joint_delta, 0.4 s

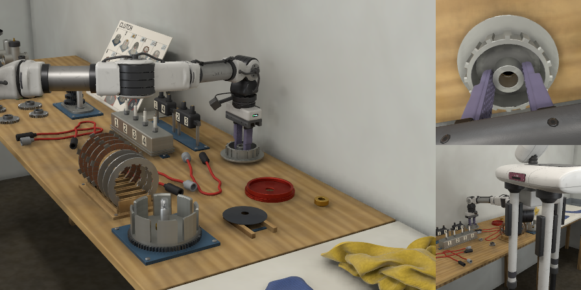R joints 17 91 -97 52 95 -85 17, 910 108 32, 0 1 -100, -32 95 1, 34. Torso joints 653. Base. Camera 418 -1586 648, 23 92 -33, 97 -24 1

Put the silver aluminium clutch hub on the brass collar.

R653554510694526486420490 T501 B500500500
